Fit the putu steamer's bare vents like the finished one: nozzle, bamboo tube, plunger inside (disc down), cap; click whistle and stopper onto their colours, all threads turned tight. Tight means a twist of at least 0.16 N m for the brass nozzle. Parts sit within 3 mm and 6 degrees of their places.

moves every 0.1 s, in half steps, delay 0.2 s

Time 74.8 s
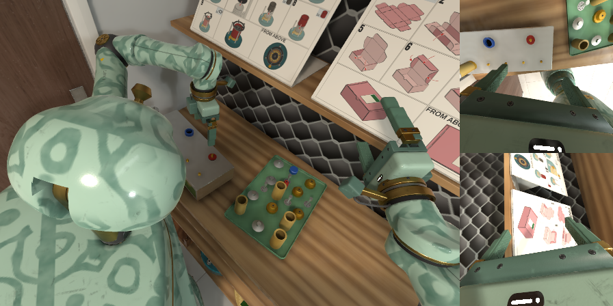C550 R578572330510492599495400493110e566584205 L493630379500600500540499408110e427588409

R575620403495562626500
R547630393494562620500
R518636388491564612500e483524455
R492634384488564602500e482524456
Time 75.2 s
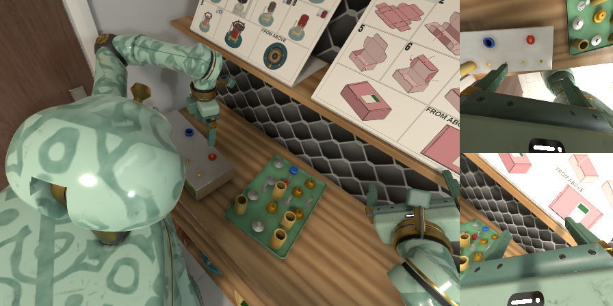C550 R597595310546523585574437477110e564591194 L493630379500600500540499408110e427587409

R470626382485562594500e479516459
R453614381480560584500e479514462
R441598386476554573500e480512465
R433582390475552565500e480510471
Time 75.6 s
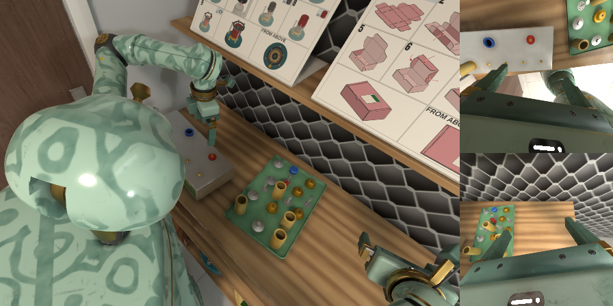C550 R595622286547566559581495441110e560595183 L493629379500600500540499408110e427587409

R429566397474546556500e480508471
R430554403473540548500e480510473
R432540413473536540500e484510479
R439528423475532534500e486504483
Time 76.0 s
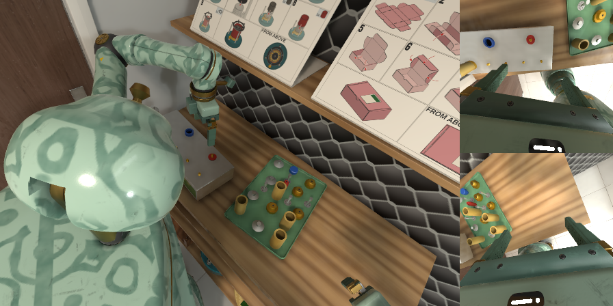C550 R581640263527591531551514415110e555598175 L493630379500600500540499408110e427587409

R445522431476526529500e485502480
R453516441478520523500e489506488 L500500500
R461508453483516517500
R468506463486512514500
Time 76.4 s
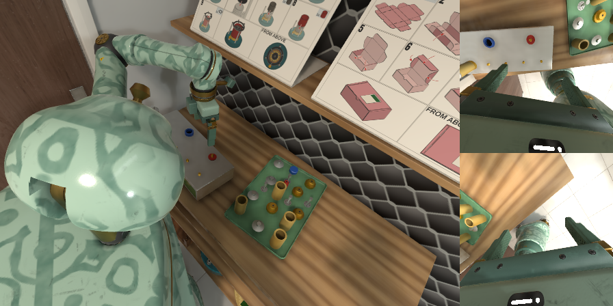C550 R568646247509599511529508404110e551600170 L493630379500600500540499408110e427587409

R476504472490508510500
R486502483492506506500
R494500492
hold
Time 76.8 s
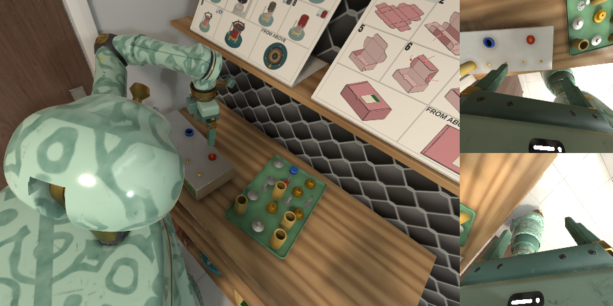C550 R562647239501600501520501402110e548600168 L493630379500600500540499408110e427587409

hold
hold
L500496497502502501500
L502494494506502502500
L506490489511504506500
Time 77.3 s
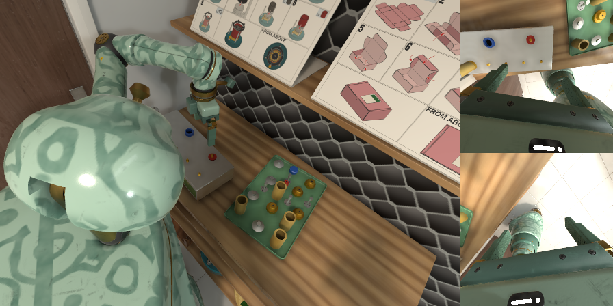C550 R562647239500600500519500402110e548600168 L493630379500600500540500408110e427587409

L509488486515506510500
L511486480518508512500
L511484478523510513500e559418476
L510484475525512513500e565412465
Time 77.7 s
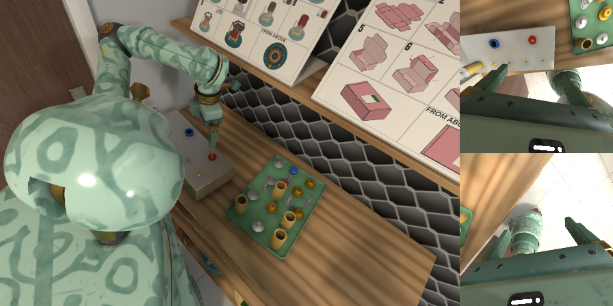C550 R562647239500600500519500402110e548600168 L495627376494599511535512407110e436576407

L511488470527512514500e571412455
L510492469528512516500e577416444
L507494469528512516500e578422434
L504496470527512514500e576432430
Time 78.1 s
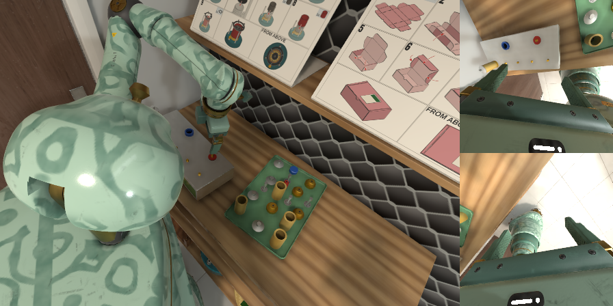C550 R561647239500600500519500402110e548600168 L497625371486595529525532409110e447561401

L503500471527510514500e573442428
L500502474525510513500e567454425
L499504479522508511500e554464431
R498498499 L498504483518506507500e541474441
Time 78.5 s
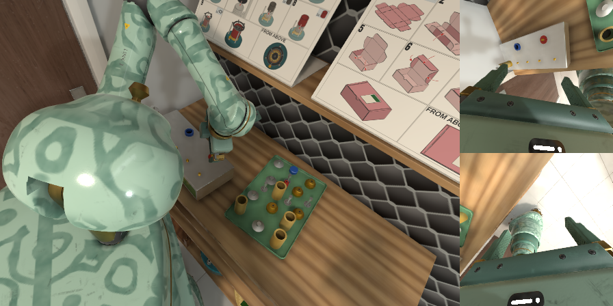C550 R562647239500600500519500402110e548600168 L498625363478583552512555417110e467544382

L497504487513506506500
L496502492509504505500
L498500496
hold
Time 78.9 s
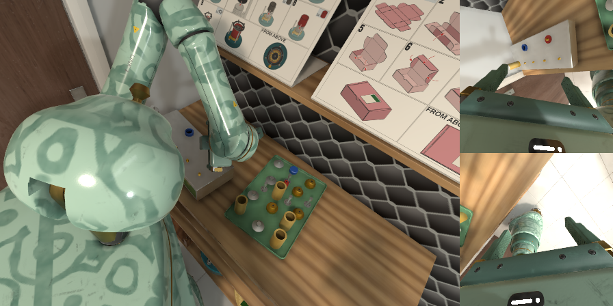C550 R561647239500600500519500402110e548600168 L498626360477576561506564423110e474540372

L500500500500500500500
hold
hold
B500500502
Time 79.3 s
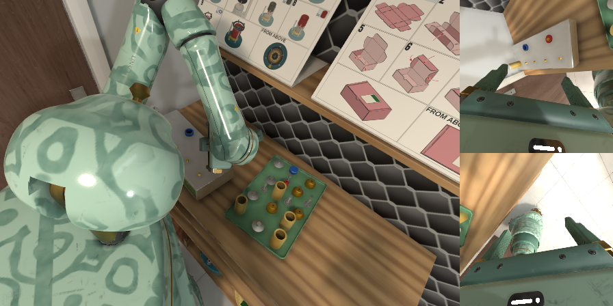C550 R561647239500600500519500402110e548600168 L498626360477575562505565424110e475539371

B500502508
B499504518
B498506530
B498507541
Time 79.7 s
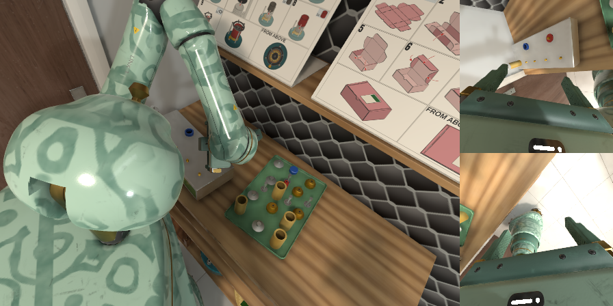C550 R562647240500600500521500402110e549600169 L496626361476575562506565424110e474539371

B497509550
B497511558
B497512565
B496513571
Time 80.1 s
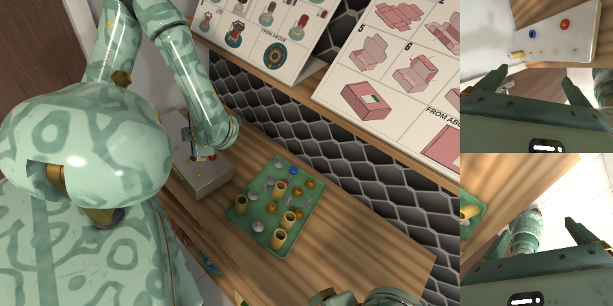C550 R563647258500600500533500406110e558600183 L482626369468575558516565425110e461539376

B495514576
B495515578
B496515579
B496515579
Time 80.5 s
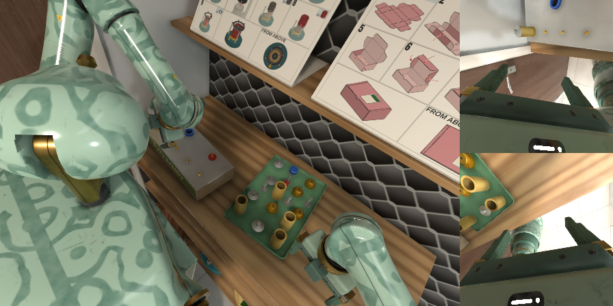C550 R557647291500600500555500417110e572600221 L452626379455575548534565432110e427539380

B495514578
B495513573
B496513568
L500498497 B497512561
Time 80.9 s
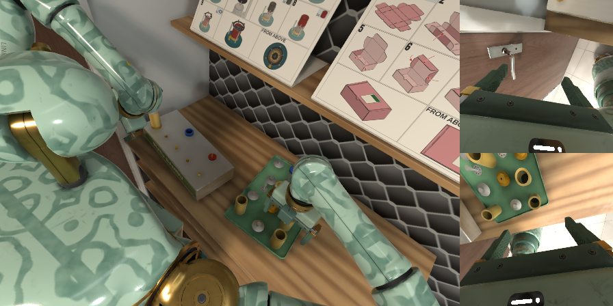C550 R545647320500600500573500432110e576600255 L422626381445575536549565441110e398539376

B497510553
B498508545
B498506535
B499504524
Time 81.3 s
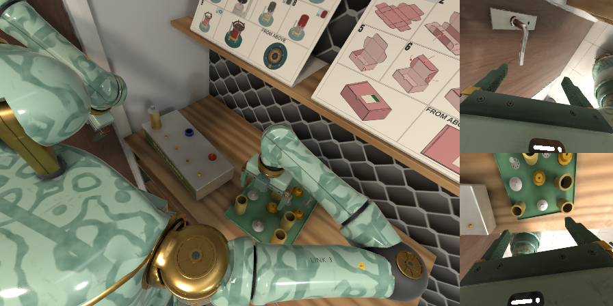C550 R534647337500600500583500443110e575600274 L403626379440575528557564449110e382539371

B499503512
hold
hold
hold
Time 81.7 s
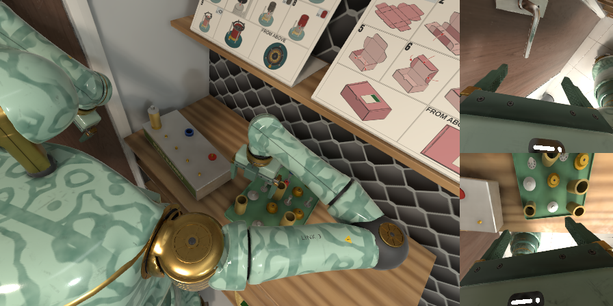C550 R529647343500600500586500449110e573600286 L396626377438575524560565453110e373539367

hold
hold
hold
hold
R504502501500480500460
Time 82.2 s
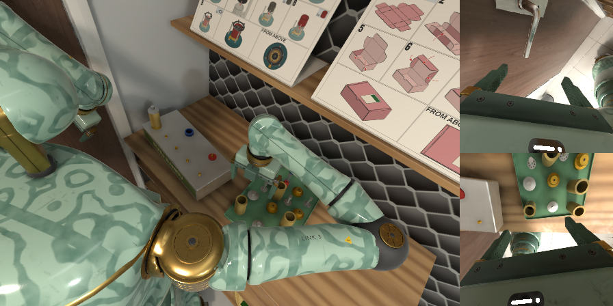C550 R529647343500600500586500449110e573600286 L396626377438575524560565453110e373539367

R509504502500456500460
R513506503500434500460
R516508503502420501473
R520512504502412501500
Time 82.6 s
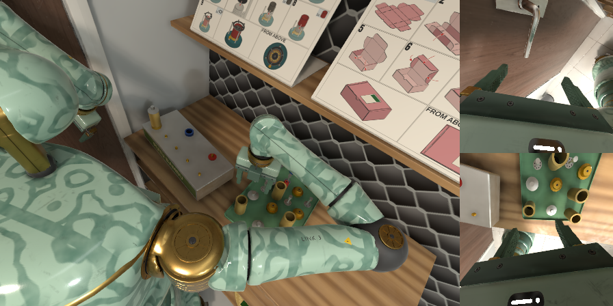C550 R531648343500600500597500476065e573601285 L396626377438575524560565453110e373539367

R525514505500410500500
R527514504500412500500
R529516506500412500500
R529518506500412500500
